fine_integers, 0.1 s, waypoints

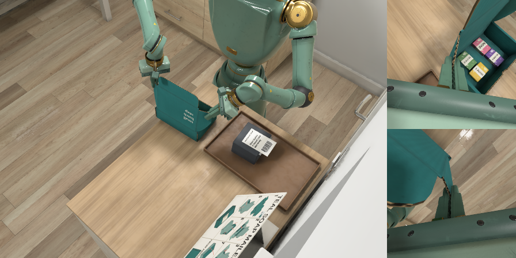R 585 -82 967, 9 -1 -100, 85 -52 8, 2. L 568 180 966, 52 -50 -69, -74 -66 -9, 2. Base. Camera 1219 616 2061, -43 -34 -84, -64 77 2
58506,-8242,96720,26937,15028,1054,206,56836,17985,96587,24287,-11466,10848,212,0,0,0

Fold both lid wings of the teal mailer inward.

57077,-7645,96458,28816,11115,1732,0,55524,17094,96181,25940,-8510,12291,0,-4,49,-8
